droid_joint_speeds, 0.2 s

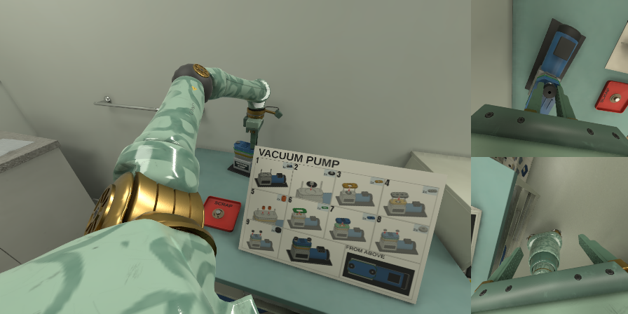R joints 119 39 -105 112 -107 100 -141, 448 -158 1022, 0 0 -100, 0 -100 0, 110. L joints -33 117 11 60 151 -87 141, 442 651 993, 0 0 -100, -66 -75 0, 24. Torso joints 298. Base. Head 67 33. Camera 117 82 1354, 33 77 -55, 92 -39 0

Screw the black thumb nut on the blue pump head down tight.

[0.00, 0.00, 0.00, 0.00, 0.00, 0.00, 0.00, 0.00, -0.09, -0.14, 0.34, 0.00, -0.22, -0.16, -1.37, 0.87, 0.000, 0.000, 0.000, 0.00, 0.00, 0.00]
